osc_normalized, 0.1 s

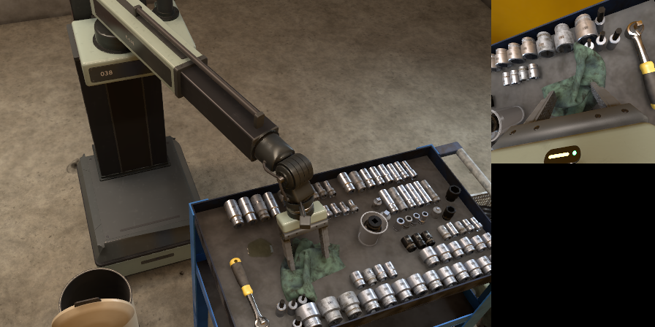R 889 290 935, 36 12 -93, 1 -99 -12, 80. Camera 1470 -147 2063, -61 26 -75, 34 94 5

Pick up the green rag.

[-0.003, 0.000, -0.041, 0.005, -0.013, 0.000, -0.45]
